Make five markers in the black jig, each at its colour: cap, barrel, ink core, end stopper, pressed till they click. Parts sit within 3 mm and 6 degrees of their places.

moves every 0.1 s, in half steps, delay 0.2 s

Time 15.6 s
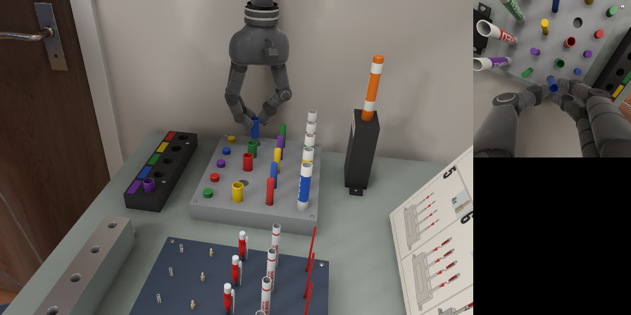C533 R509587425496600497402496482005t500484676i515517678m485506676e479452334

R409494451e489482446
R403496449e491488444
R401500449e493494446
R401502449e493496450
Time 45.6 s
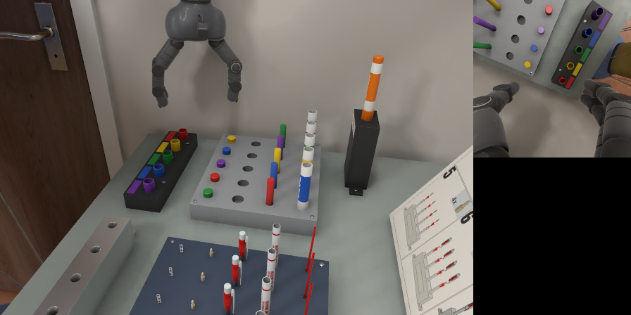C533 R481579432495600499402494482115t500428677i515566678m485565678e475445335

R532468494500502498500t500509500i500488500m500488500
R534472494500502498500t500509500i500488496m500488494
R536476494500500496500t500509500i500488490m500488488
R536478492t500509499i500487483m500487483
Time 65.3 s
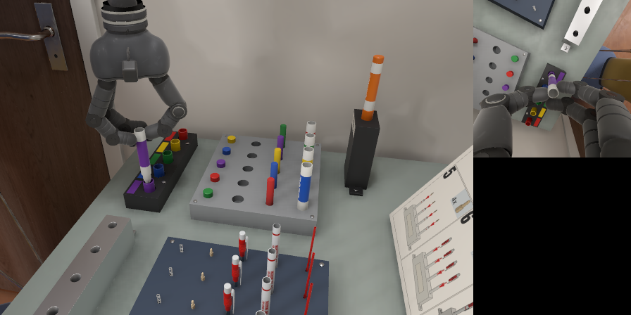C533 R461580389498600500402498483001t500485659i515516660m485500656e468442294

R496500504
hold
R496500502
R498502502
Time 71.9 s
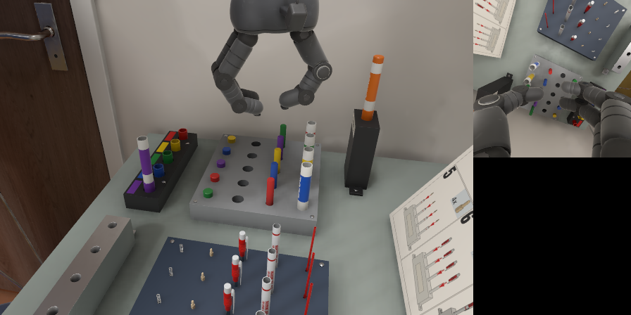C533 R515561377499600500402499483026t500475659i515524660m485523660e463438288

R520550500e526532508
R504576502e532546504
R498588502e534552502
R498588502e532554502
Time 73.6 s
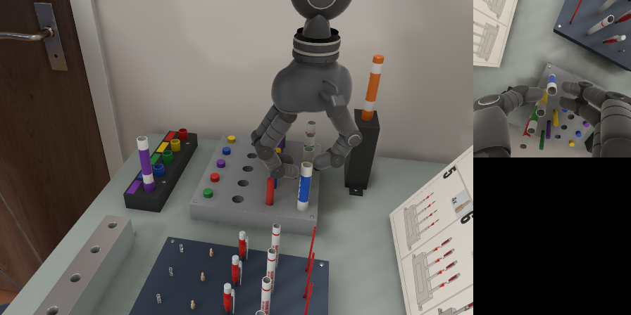C533 R527587376500600500402500483026t500475659i515524660m485523660e475457289

Rt500504500i500495500m500495500
Rt500503500i500495500m500495500
Rt500503500i500495500m500495500
Rt500504500i500495500m500495500
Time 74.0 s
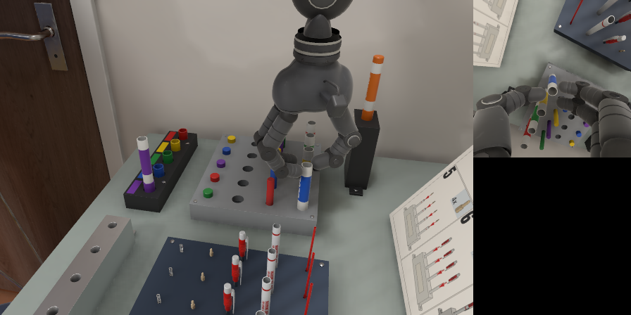C533 R527587376500600500402500483016t500479659i515519660m485517660e475457290

Rt500499499i500501500m500495500
Ri500501500m500495500
Rt500500499i500499499m500498500
Rt500505499i500496499m500499499
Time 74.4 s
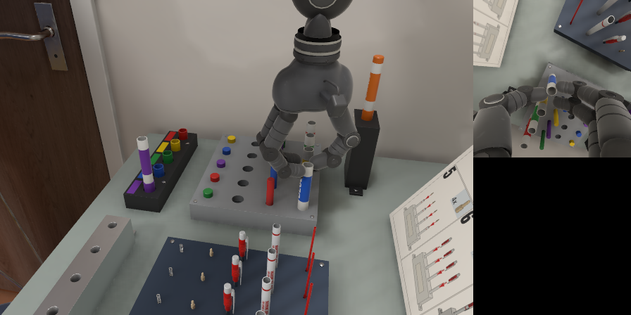C533 R527587376500600500401500483009t500482659i515515660m485511660e475456290

Rt500508497i500494497m500498497
R498494500t500509496i500492497m500496497
R498478500i500492496
R498458502t500508496i500490496m500497499
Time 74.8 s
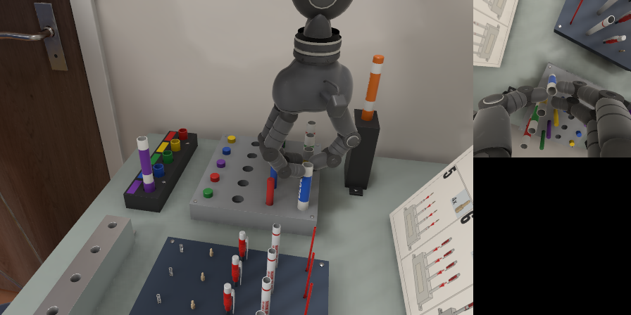C533 R527587376500600500401500483006t500483658i515515660m485508659e475457290

R496434502
R494420504m500498500
R490428506t500508496i500489495
R482444508
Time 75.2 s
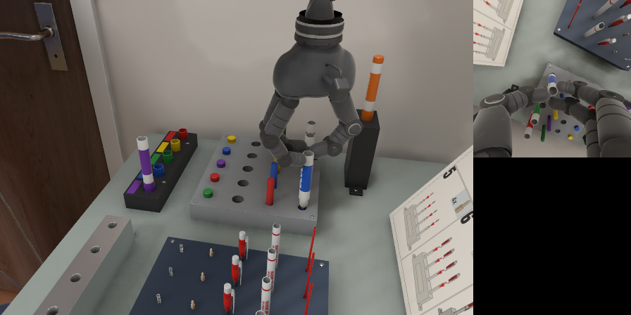C533 R527579375500600500401500483004t500484658i515516661m485505657e472453289

R466462516
R446468523e488478500
R424474531e488478500
R405480539e490484500
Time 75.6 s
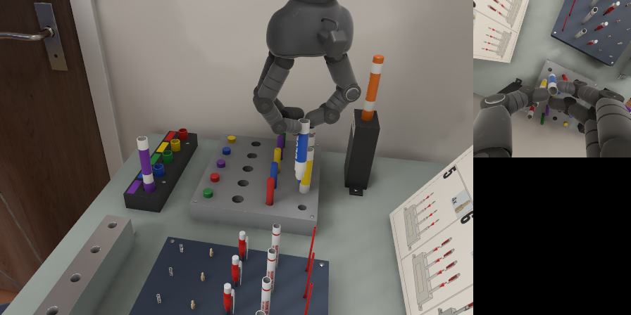C533 R523567377501600500401501483003t500484659i515516661m485503657e468447288

R397486543e494490502
R395492543e496492506
R393496543e500494510
R393500543e504496514
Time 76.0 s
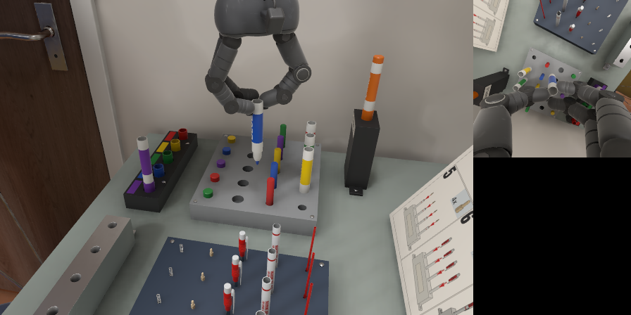C533 R505563384501600500402501483003t500484659i515516661m485503657e466442288

R393504545e506496520
R395508543e508500526
R405514539e512504528
R420520535e516508528
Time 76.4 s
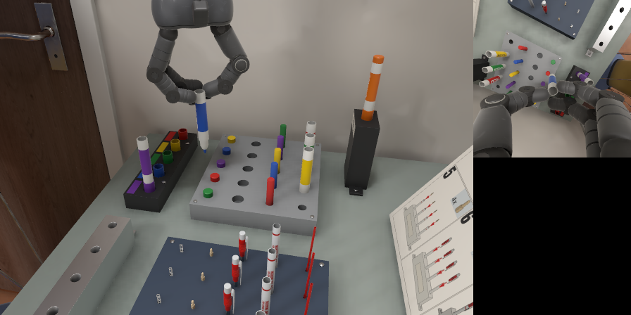C533 R483563393501600500402501483003t500484659i515516661m485503657e466439292

R440528527e518514524
R458532517i500488494m500499500e518520518
R476532510e518524508
R490530506e518524504
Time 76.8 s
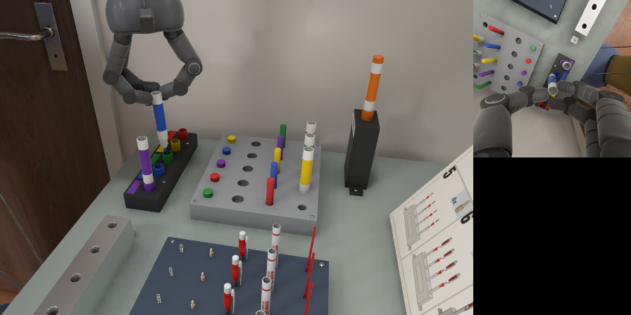C533 R467568399501600499402501483003t500484659i515516661m485503657e468440299

R496518502e512518498
R498506502e506510496
Re502504494
R498498502
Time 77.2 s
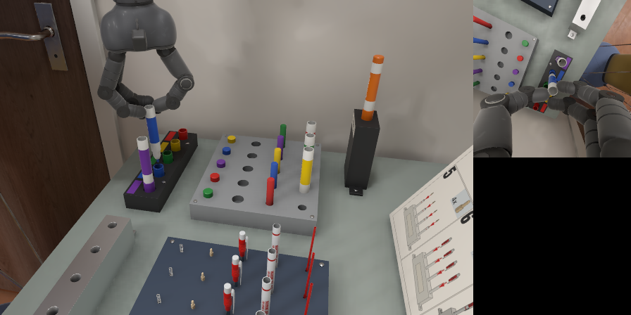C533 R464574400500600500401500483002t500484659i515516661m485503657e471443302

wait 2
R498502502
R498506502498500502500
R498512502
R498514502
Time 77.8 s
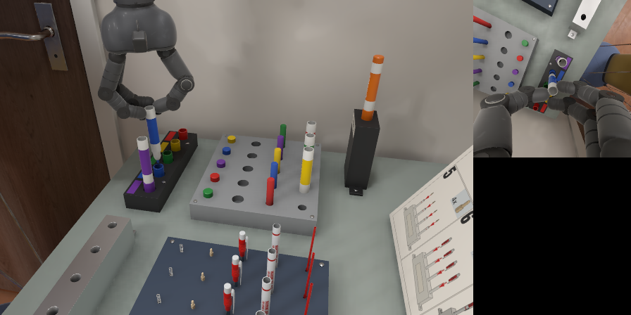C533 R464574400500600500401500483002t500484659i515516661m485503657e471444302

R498512502
R498508500
R498506502
R498506502
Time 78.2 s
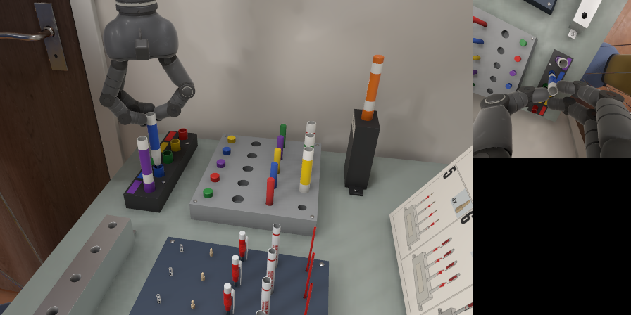C533 R464577400499600499402499483002t500484659i515516661m485503657e473446303

R498508502498500500500
R498510502
R498510504498500500500
R498508504
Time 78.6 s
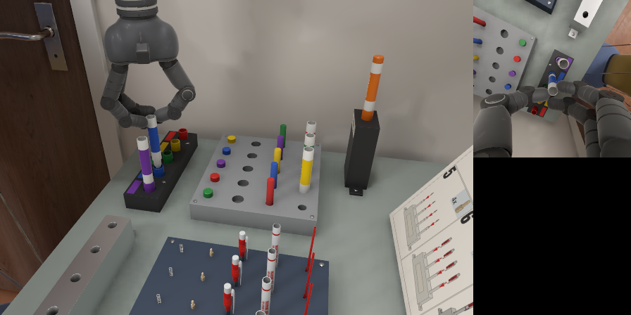C533 R464579400499600499402499483002t500484659i515516661m485503657e473446304

hold
hold
hold
R498502502t500510495i500485493m500498499
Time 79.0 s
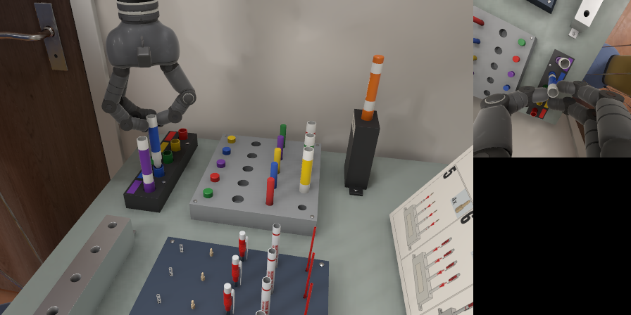C533 R464580401499600498401499483002t500484659i515516661m485503657e474447305

R498504502t500511494i500485492m500498498
Ri500484492
Rm500499499
R498500502
R498498500
hold
R496498502
R494498504
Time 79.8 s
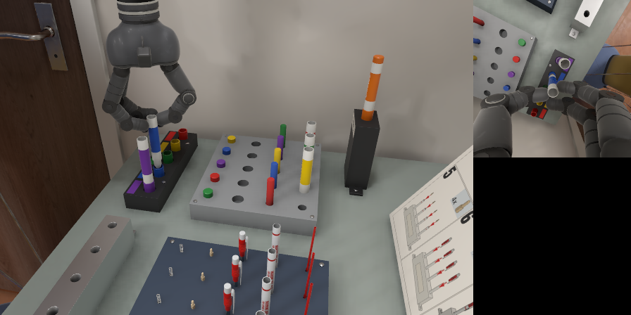C533 R464580400499600498401499483001t500485659i515516661m485501655e474447305

hold
R498502504
hold
R498502500
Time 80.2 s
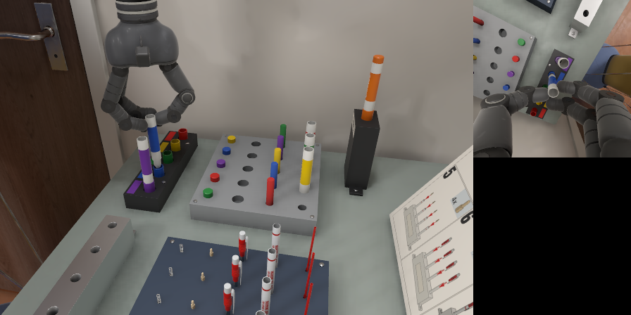C533 R464580401499600498402499483001t500485659i515516661m485501655e474447305

hold
R500500502
R500500506
R500500504
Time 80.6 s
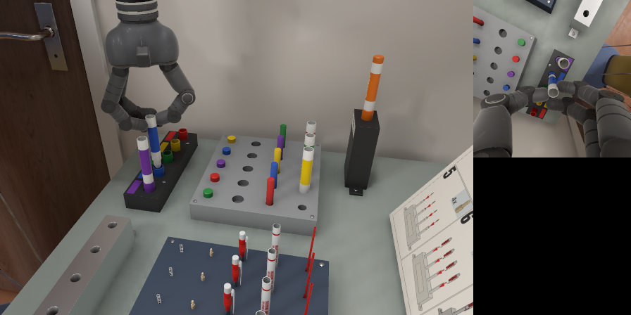C533 R464580401499600498402499483001t500485659i515516661m485501655e474447305

R500496502
R500498500
hold
R498504502
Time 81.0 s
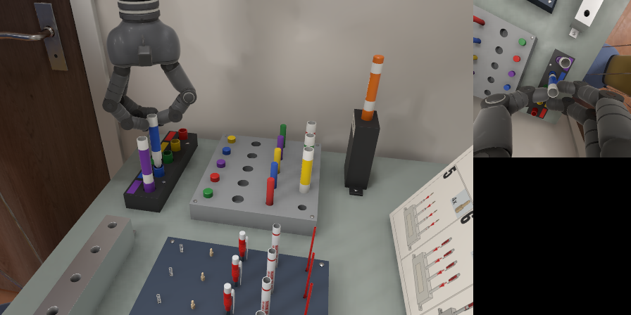C533 R464580401499600498401499483001t500485659i515516661m485501655e474447305

hold
R496502502
hold
R498500500
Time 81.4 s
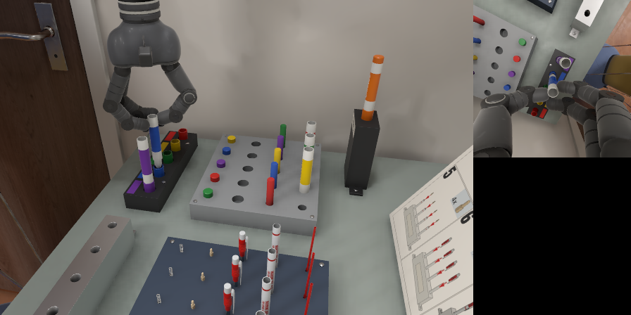C533 R464580401499600498401499483001t500485659i515516661m485501655e474448305

R500498498
hold
R496496500
hold
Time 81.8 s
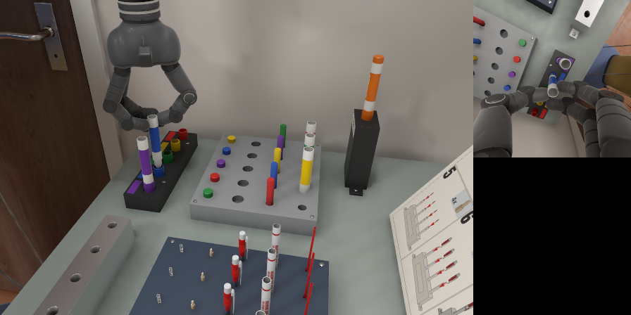C533 R464580400499600498401499483001t500485659i515516661m485501655e474448305

R496500502
R496504502
hold
R498502500
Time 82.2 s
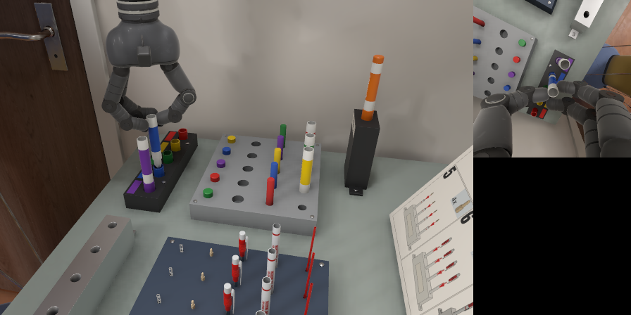C533 R464580400499600498402499483001t500485659i515516661m485501655e474447305

R500502502
R498500502
R496498502
hold
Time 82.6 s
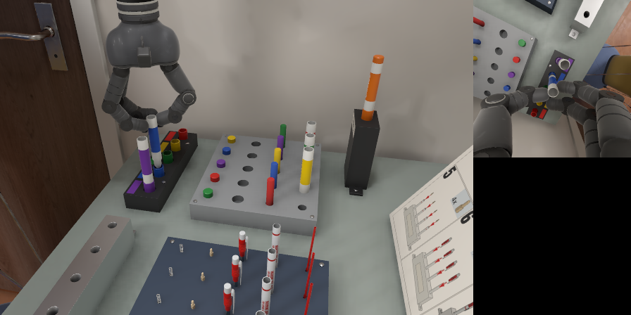C533 R464580400499600498402499483001t500485659i515516661m485501655e474448305

R494496502t500510495i500483491
R494498504
R496500504
R498502504
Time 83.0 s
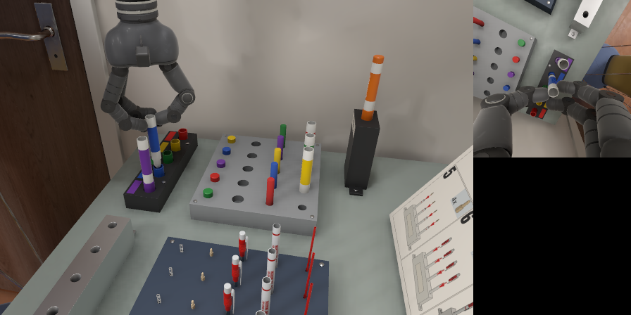C533 R463580400499600498402499483001t500485659i515516661m485501655e474447304

R498504502
hold
R500502500
R498500502
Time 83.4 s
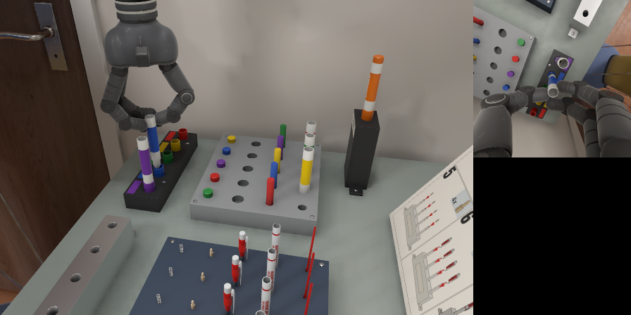C533 R463580401499600498402499483001t500485659i515516661m485501655e474448305

R498498504
R496498506
R498498506
R498496506
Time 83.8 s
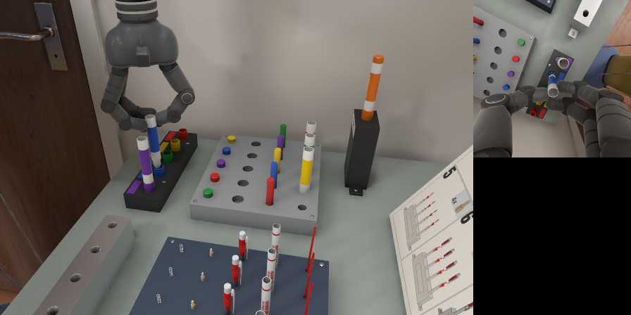C533 R464580401499600498402499483001t500485659i515516661m485501655e474448305

R500500502
hold
R498502500
R498502502
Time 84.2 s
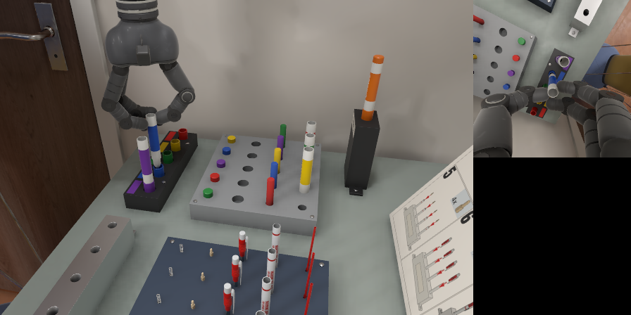C533 R464580401499600498402499483001t500485659i515516661m485501655e474448306

R498504502
R496502502
R498500504
R502498504
R500498502
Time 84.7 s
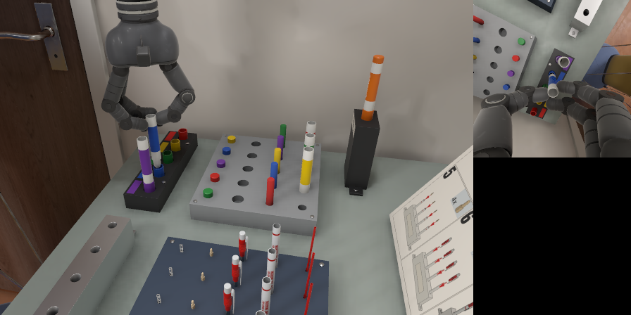C533 R464580401499600498402499483001t500485659i515516661m485501655e475448305

R500498500
R500498500
R500500502
R498502502
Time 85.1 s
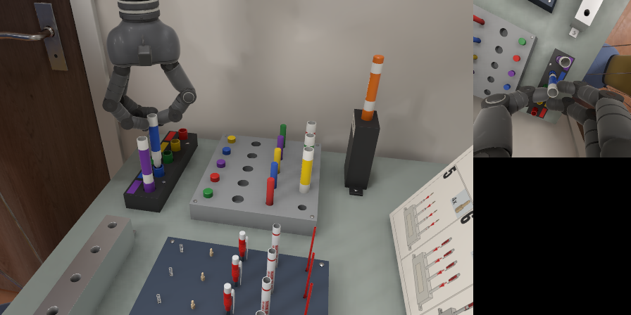C533 R464580401499600498402499483001t500485659i515516661m485501655e475448305

hold
R496504502
hold
R500500502
R502498500
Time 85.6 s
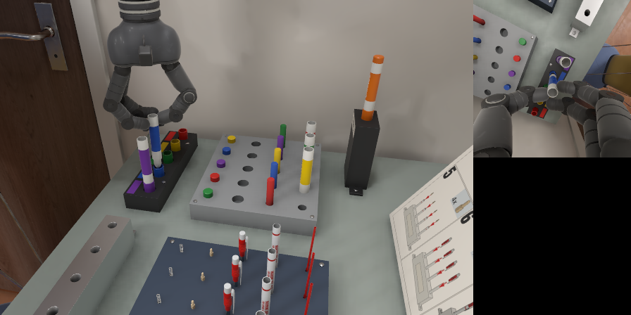C533 R464580401499600498401499483001t500485659i515516661m485501655e475448305

R500498498
R498496498
R496498500
R496502500
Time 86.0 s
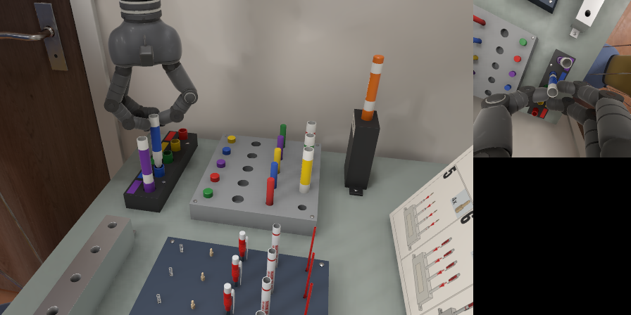C533 R465580401499600498401499483001t500485659i515516661m485501655e475448305

R498502502
R498502502
R500502502
hold
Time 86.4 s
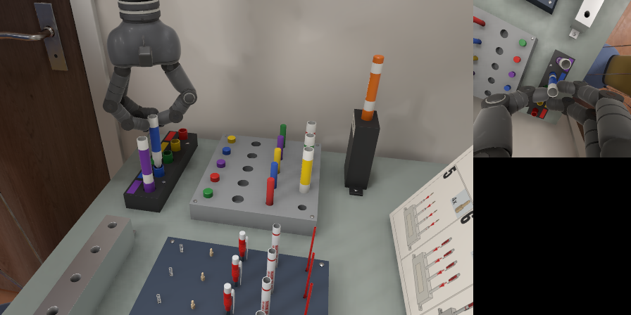C533 R464580401499600498402499483001t500485659i515516661m485501655e475448305

R498498500
R496500498
R496498500
R496496500
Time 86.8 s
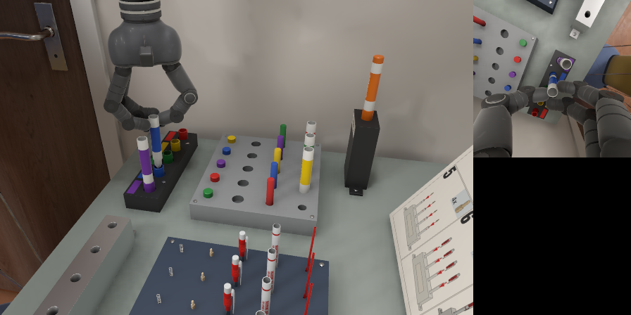C533 R465580400499600498402499483001t500485659i515516661m485501655e475448304

R496500500
hold
R498502502
hold
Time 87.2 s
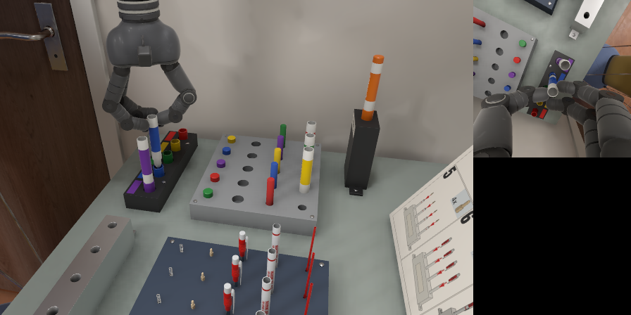C533 R464580400499600498402499483001t500485659i515516661m485501655e474448304

R500504502
hold
R496500502
R496498500
R498500500
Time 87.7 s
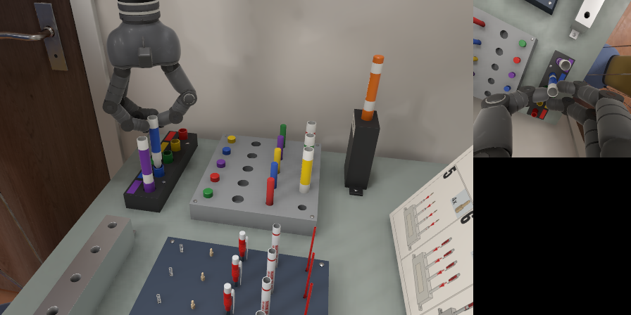C533 R464580400499600498402499483001t500485659i515516661m485501655e475449304

R498502500
hold
R498504502
hold
